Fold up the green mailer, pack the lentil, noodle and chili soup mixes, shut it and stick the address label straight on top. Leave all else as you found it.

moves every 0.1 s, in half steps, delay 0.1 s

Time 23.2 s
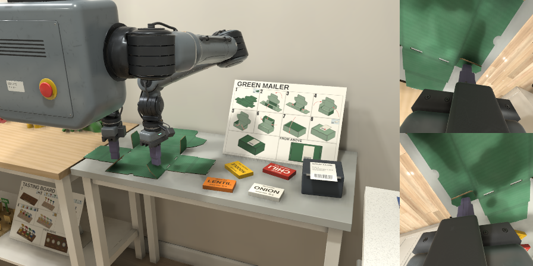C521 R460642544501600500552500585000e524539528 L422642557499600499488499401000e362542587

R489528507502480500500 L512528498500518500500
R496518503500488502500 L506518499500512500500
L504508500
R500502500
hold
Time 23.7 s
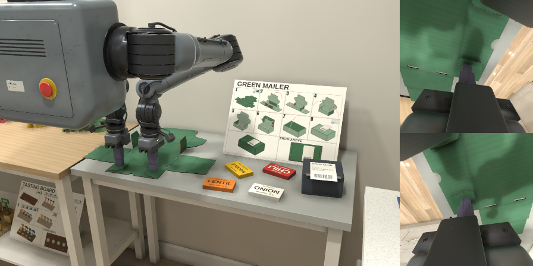C521 R458647545500600500540500591000e521543530 L425647557499600500475499403000e367545586

hold
R505456495 L494462499500504500500
R513416490 L492426501500508500500
R533420494500510498500 L502424514500508500500
R555446495500520498500e546456469 L517444526500506500500e507440505
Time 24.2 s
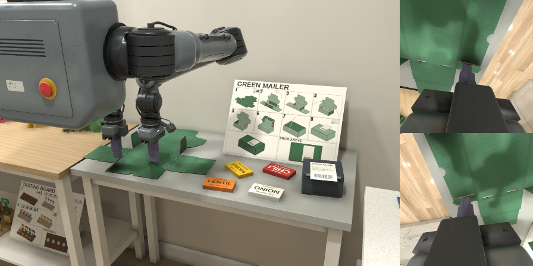C521 R460636544500600501541500591000e524537529 L424637557500600500472500404000e365540587

R575472499500526500500 L537476545500506500500e530448502
R588494505498532500500 L553506559500506500500e539480497
R594508508498536500500 L553532561e537518496
R595514512500536500500 L545550558500502500500e535540494
R597522514500534500500 L536562551
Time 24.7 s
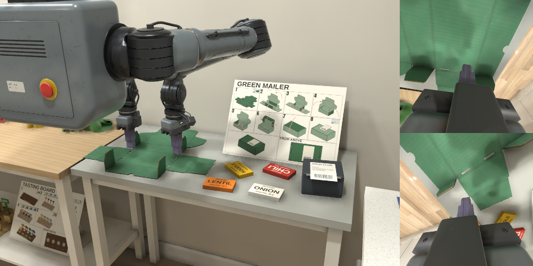C521 R482632545500600500566500575000e539531516 L435637572499600500467499405000e371532587

R599526518500534500500 L529564542
R598528520500532500500 L515544524
R592530520500532500500 L505514509
R578546518502528500500
R561556516502522498500
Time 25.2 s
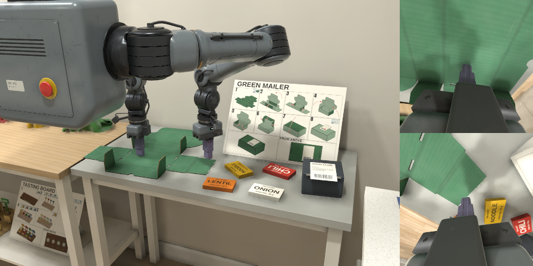C521 R509640551500600500586500551000e550534502 L441647579499600500467499406000e378541585

R533538508500512498500
R510512503
hold
hold
R500512504e495500509 L500506500
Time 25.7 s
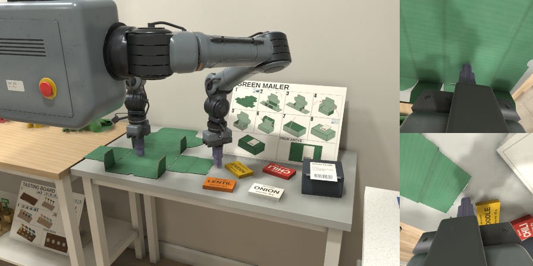C521 R515646552500600500590500544000e550538500 L440647579500600500467500406000e378541585

R497522510500498500500 L500512500500498500500
R489516511 L500514502
R485504506 L502512502
R489500505 L502512502
R494494503
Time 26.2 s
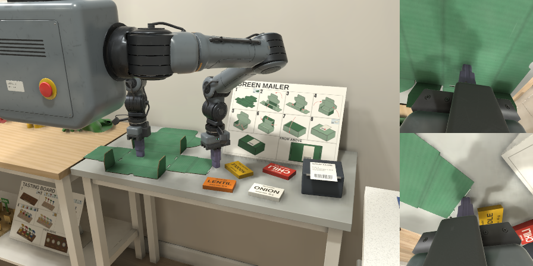C521 R514649554501600500589499545000e548539504 L440649579499600499468499405000e378542585

R492474503
R485454504 L502512502502498498500
R475446509
R468450512
R466460512
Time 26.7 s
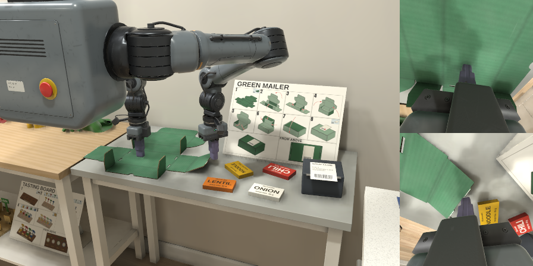C521 R510639555501600500590499545000e548535504 L440649579500600500468500405000e378542585

R475476509
R513506496e507496489
R548536484e518510470
R542560485e511528479
R517570494e498534498
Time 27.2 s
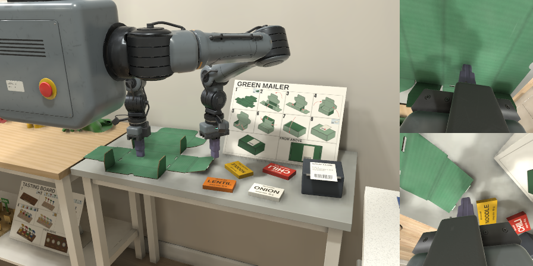C521 R515643554500600500589500545000e550536502 L440649579500600500468500405000e378542585

R494546501e491526511
R485512504e493506511
R489496507
R492490503502500502500
R485464506505494511500
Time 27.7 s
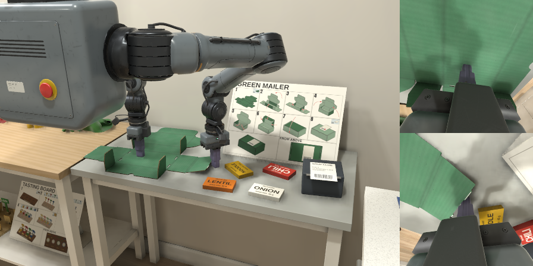C521 R513649554500600500589500545000e548539503 L440649579500600500468500405000e378542585

R474436511508488519500
R460428515509488525500
R449432520511488528500 L502512500500500500500
R441440523511486526500
R435450524511486522500e502488500
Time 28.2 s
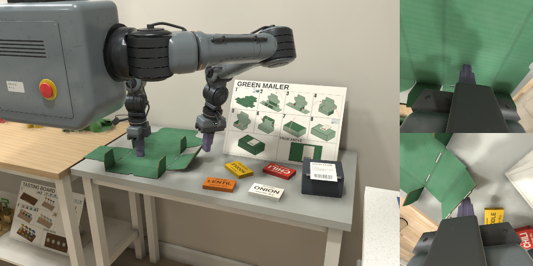C521 R503633558480598507583513554000e553534497 L441649579500600500468500405000e378542585

R430456526512486518500e496488514
R432462526508484513500
R449462520504482500500
R474460513502482486500
R504450502499482476500
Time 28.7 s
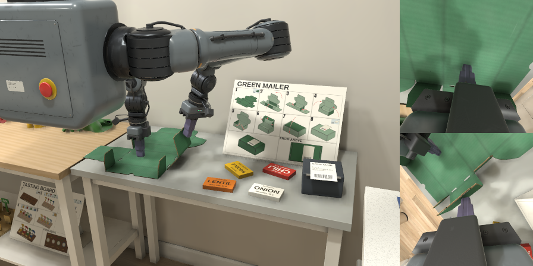C521 R487621564471595509572515567000e550531501 L441649579500600500468500405000e378542585

R525446495495484473500
R523464495496490481500
R508488497
hold
hold
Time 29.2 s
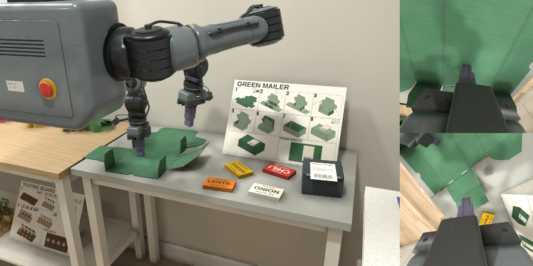C521 R490612563485599505567506574000e546522507 L441649579500600500468500405000e378542585

hold
hold
R504500499
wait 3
R470508518500486496540e469494538 L491492475
R435516538499472492540e436494577 L479476445
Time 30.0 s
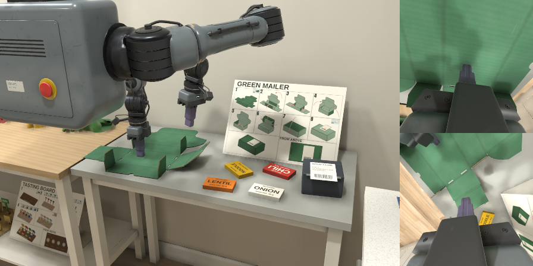C521 R488613565486599505564505577000e544521510 L440648577500600500468500405000e377542585

R418518546499468490540e421496585 L467476425
R420518546501470490540 L462488415e486498502
R428522547501472490540 L465496407e496504500
R428530547501476492540 L467498405e502510498
R428540547499482494540 L463498407e506516497
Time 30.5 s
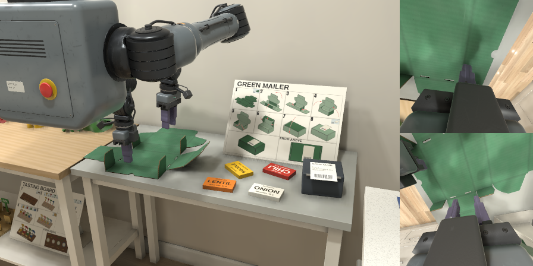C521 R468618577494600502542501591043e525521527 L432645556500600500468500405000e374541586

R432546548499488494529 L460496414e511514495
R435550550501492494500 L450496445
R438552549500494496500 L442496483
R438556549500496496500 L436494516
R442564545500496496500 L441494533
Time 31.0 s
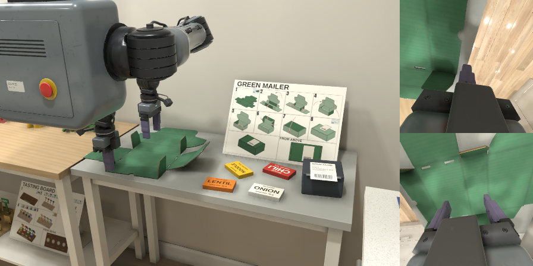C521 R450631590499600500533501594080e498530540 L418643541500600500468500405000e371544586

R449572540 L465496522
R460574531 L491500507
R482548518
hold
R504500502
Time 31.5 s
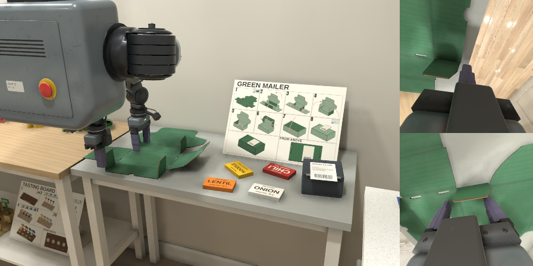C521 R439647598500600500531500595080e473544541 L412643545500600500468500405000e360542586

hold
R500502500
R500508500
R500514500
R500518502 L505500511
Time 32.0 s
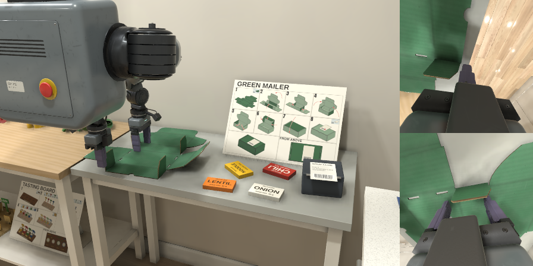C521 R439648599500600500532500595080e473545541 L412643545500600500468500405000e360542586

R500518502 L508500519
L506498515
L501494508
R500516498 L504480517
L507466527
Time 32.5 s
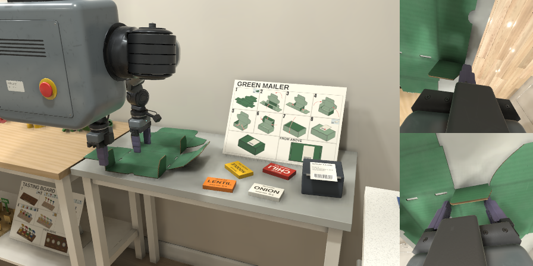C521 R439649599500600500532500595080e472546541 L413641549500600499468499405000e359540587

L512464536
L513468540e496466501
L516474546
L518482549
L518490551
